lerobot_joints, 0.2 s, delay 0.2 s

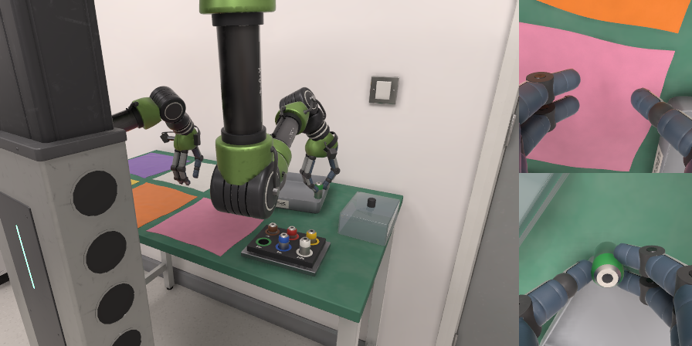R joints -13 -4 115 -31 -85 -132, 474 -190 111, 0 0 -100, -76 64 0, 14, tips 0 -17 145, 12 15 147, -12 15 146. L joints -23 -30 136 -21 -72 -147, 320 160 111, 0 0 -100, 98 17 0, 39, tips 0 29 145, 12 -27 146, -12 -28 146. Torso joints 678. Base. Camera -339 -539 469, 78 53 -35, 56 -83 0
{"right_j1.pos": -12.8, "right_j2.pos": -3.6, "right_j3.pos": 115.3, "right_j4.pos": -31.1, "right_j5.pos": -85.3, "right_j6.pos": -131.9, "right_grip.pos": 11, "right_thumb_x.pos": 0.0, "right_thumb_y.pos": -16.6, "right_thumb_z.pos": 145.2, "right_index_x.pos": 11.5, "right_index_y.pos": 14.8, "right_index_z.pos": 146.5, "right_middle_x.pos": -11.5, "right_middle_y.pos": 14.9, "right_middle_z.pos": 146.1, "left_j1.pos": -23.1, "left_j2.pos": -29.9, "left_j3.pos": 136.1, "left_j4.pos": -21.4, "left_j5.pos": -72.3, "left_j6.pos": -146.5, "left_grip.pos": 31, "left_thumb_x.pos": 0.0, "left_thumb_y.pos": 28.6, "left_thumb_z.pos": 145.1, "left_index_x.pos": 11.5, "left_index_y.pos": -27.5, "left_index_z.pos": 146.4, "left_middle_x.pos": -11.5, "left_middle_y.pos": -27.7, "left_middle_z.pos": 146.5, "t1.pos": 677.6, "forward.pos": 0.0, "left.pos": 0.0, "turn_left.pos": 0.0}

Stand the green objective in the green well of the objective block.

{"right_j1.pos": -22.5, "right_j2.pos": -18.7, "right_j3.pos": 128.6, "right_j4.pos": -34.2, "right_j5.pos": -87.6, "right_j6.pos": -125.1, "right_grip.pos": 0, "right_thumb_x.pos": 0.0, "right_thumb_y.pos": -4.6, "right_thumb_z.pos": 140.9, "right_index_x.pos": 11.5, "right_index_y.pos": 3.1, "right_index_z.pos": 141.8, "right_middle_x.pos": -11.5, "right_middle_y.pos": 6.2, "right_middle_z.pos": 143.2, "left_j1.pos": -23.1, "left_j2.pos": -29.9, "left_j3.pos": 136.0, "left_j4.pos": -21.4, "left_j5.pos": -72.3, "left_j6.pos": -146.5, "left_grip.pos": 32, "left_thumb_x.pos": 0.0, "left_thumb_y.pos": 29.1, "left_thumb_z.pos": 145.1, "left_index_x.pos": 11.5, "left_index_y.pos": -27.6, "left_index_z.pos": 146.3, "left_middle_x.pos": -11.5, "left_middle_y.pos": -28.1, "left_middle_z.pos": 146.4, "t1.pos": 677.6, "forward.pos": 0.0, "left.pos": 0.0, "turn_left.pos": 0.0}
